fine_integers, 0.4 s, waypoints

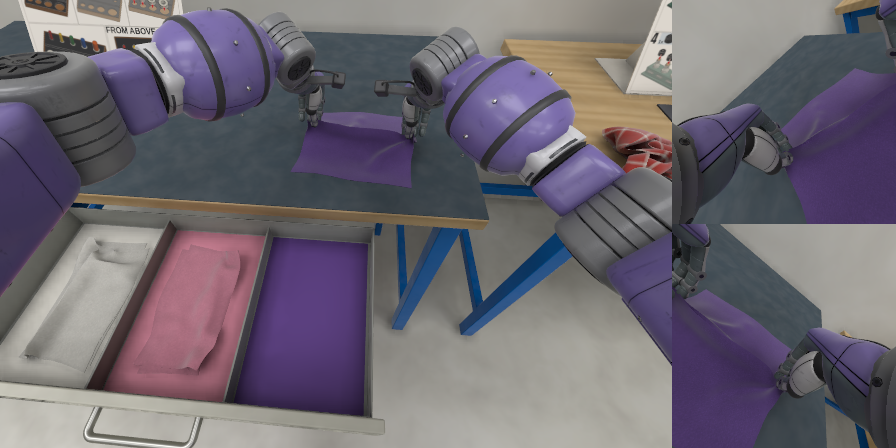R 703 -90 876, 2 -4 -100, 100 -1 3, 0, tips 15 43 123, 22 52 126, 3 50 125, -12 47 122. L 722 112 875, 2 4 -100, -100 8 -2, 0, tips 17 -43 123, 22 -58 125, 4 -54 124, -13 -52 122. Base. Head 6 54. Camera 167 7 1278, 58 6 -81, 10 -99 0
70252,-9023,87551,21954,21781,-208,0,1486,4317,12289,2183,5220,12615,316,4985,12468,-1245,4748,12152,72244,11166,87467,-21067,22738,209,0,1739,-4315,12255,2197,-5807,12507,435,-5425,12353,-1271,-5210,12195,0,0,0,1009,9493

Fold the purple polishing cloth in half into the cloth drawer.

70261,-9013,89557,22160,21678,-9,0,1832,6342,11371,1942,3538,11893,442,4286,12082,-1245,4741,12152,72001,11120,89489,-21005,22867,99,0,1816,-6142,11427,1992,-4393,11948,453,-5034,12166,-1271,-5202,12196,-1,12,1,1003,9492
